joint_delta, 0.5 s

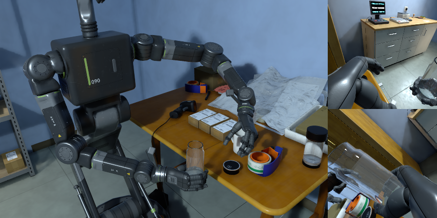R joints 15 -2 -45 67 17 10 81, 468 167 74, 20 98 -4, 98 -20 0, 22, tips 15 24 122, 20 66 123, 4 56 123, -12 60 120, -27 85 110. L joints 65 64 -88 81 145 -31 -28, 511 283 144, -8 -66 -75, -97 22 -9, 79, tips 15 1 125, 23 -94 125, 6 -94 125, -10 -40 66, -21 -39 59. Torso joints 342. Camera 1086 -403 725, -75 51 -42, 58 81 -7

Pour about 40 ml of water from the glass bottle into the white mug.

R500500501501499498499485t503530491i500490498m500494498r501495498l500500500 L184463818518671462462501t500501500i500499500m500499500r500500500l500500500
